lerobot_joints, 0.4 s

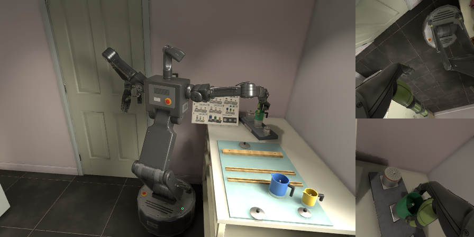R joints 17 103 -35 86 100 -36 8, 415 -621 145, 0 1 -100, 96 -29 0, 60, tips 15 10 125, 24 85 126, 6 84 126, -10 41 58, -21 41 53. L joints 16 133 -61 138 116 -70 31, 25 379 162, -88 -37 -30, -21 -25 94, 96, tips 15 12 123, 21 -106 124, 4 -106 125, -13 -107 122, -28 -104 102. Torso joints 457. Base. Camera -1232 -643 785, 83 37 -42, 42 -91 2
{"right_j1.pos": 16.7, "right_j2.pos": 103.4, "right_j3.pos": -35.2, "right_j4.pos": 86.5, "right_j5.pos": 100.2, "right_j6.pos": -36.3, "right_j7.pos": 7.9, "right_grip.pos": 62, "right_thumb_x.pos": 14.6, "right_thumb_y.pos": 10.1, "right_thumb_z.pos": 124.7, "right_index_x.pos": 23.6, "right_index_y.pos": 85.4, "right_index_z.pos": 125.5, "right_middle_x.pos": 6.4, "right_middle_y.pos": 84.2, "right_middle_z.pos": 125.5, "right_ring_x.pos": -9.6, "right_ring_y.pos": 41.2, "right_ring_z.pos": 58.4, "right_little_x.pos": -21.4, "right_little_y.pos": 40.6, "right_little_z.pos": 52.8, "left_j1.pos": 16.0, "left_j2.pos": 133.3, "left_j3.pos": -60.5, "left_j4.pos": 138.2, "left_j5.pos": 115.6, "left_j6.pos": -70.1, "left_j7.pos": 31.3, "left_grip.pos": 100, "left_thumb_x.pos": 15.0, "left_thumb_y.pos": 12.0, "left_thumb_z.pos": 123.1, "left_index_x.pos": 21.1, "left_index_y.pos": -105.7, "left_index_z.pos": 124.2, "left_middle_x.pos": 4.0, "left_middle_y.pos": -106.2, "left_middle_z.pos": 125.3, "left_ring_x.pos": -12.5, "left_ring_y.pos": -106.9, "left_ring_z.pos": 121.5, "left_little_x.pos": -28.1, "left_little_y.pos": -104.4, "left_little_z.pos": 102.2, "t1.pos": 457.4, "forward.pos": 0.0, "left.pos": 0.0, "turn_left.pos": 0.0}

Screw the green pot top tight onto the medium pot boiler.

{"right_j1.pos": 13.0, "right_j2.pos": 99.2, "right_j3.pos": -25.3, "right_j4.pos": 94.5, "right_j5.pos": 65.5, "right_j6.pos": -55.8, "right_j7.pos": 62.7, "right_grip.pos": 46, "right_thumb_x.pos": 16.4, "right_thumb_y.pos": 24.3, "right_thumb_z.pos": 123.0, "right_index_x.pos": 22.6, "right_index_y.pos": 75.9, "right_index_z.pos": 124.5, "right_middle_x.pos": 6.4, "right_middle_y.pos": 74.3, "right_middle_z.pos": 123.6, "right_ring_x.pos": -10.1, "right_ring_y.pos": 42.2, "right_ring_z.pos": 56.9, "right_little_x.pos": -21.4, "right_little_y.pos": 41.6, "right_little_z.pos": 51.8, "left_j1.pos": 15.9, "left_j2.pos": 133.1, "left_j3.pos": -60.6, "left_j4.pos": 138.1, "left_j5.pos": 115.5, "left_j6.pos": -70.0, "left_j7.pos": 31.4, "left_grip.pos": 100, "left_thumb_x.pos": 15.0, "left_thumb_y.pos": 12.0, "left_thumb_z.pos": 123.1, "left_index_x.pos": 21.1, "left_index_y.pos": -105.7, "left_index_z.pos": 124.2, "left_middle_x.pos": 4.0, "left_middle_y.pos": -106.2, "left_middle_z.pos": 125.3, "left_ring_x.pos": -12.5, "left_ring_y.pos": -106.9, "left_ring_z.pos": 121.5, "left_little_x.pos": -28.1, "left_little_y.pos": -104.4, "left_little_z.pos": 102.2, "t1.pos": 458.1, "forward.pos": -0.2, "left.pos": 0.0, "turn_left.pos": 0.0}
